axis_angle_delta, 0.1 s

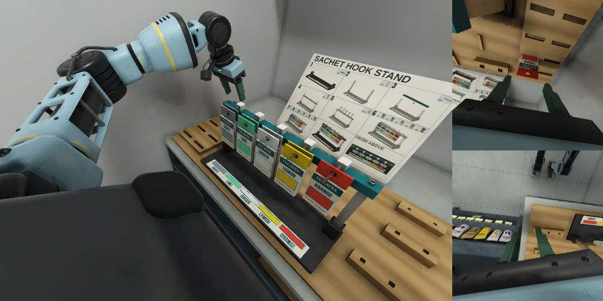R 393 -163 1069, 0 0 -100, -34 94 0, 32. L 572 514 1034, 37 0 -93, 0 100 0, 66. Base. Head 51 41. Camera 174 65 1298, 47 58 -66, 78 -63 0

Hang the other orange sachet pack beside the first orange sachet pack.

right position: 0.0 0.0 0.0
left position: 1.3 0.0 -2.6; rotation: 0.16 -0.97 0.18 0.5
base: 0.0 0.0 0.0
head: -0.1 0.0
